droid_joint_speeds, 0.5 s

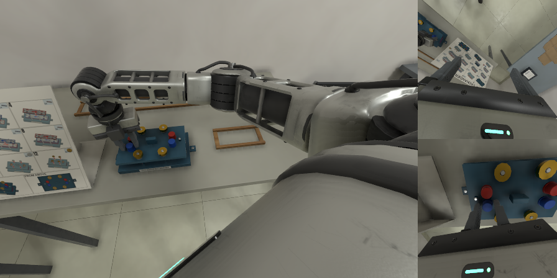R joints 67 11 -74 73 -115 93 75, 495 -30 903, 0 0 -100, -31 -95 0, 29. L joints -21 142 38 63 132 -113 10, 411 368 1353, 0 0 -100, 0 100 0, 110. Torso joints 463. Base. Head -36 52. Camera 101 -44 1329, 50 -36 -79, -59 -81 0

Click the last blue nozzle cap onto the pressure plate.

[0.04, 0.01, 0.02, 0.05, 0.03, 0.05, 0.02, 0.74, 0.00, 0.00, 0.00, 0.00, 0.00, 0.00, 0.00, 0.00, 0.000, 0.000, 0.000, 0.000, 0.00, 0.00]
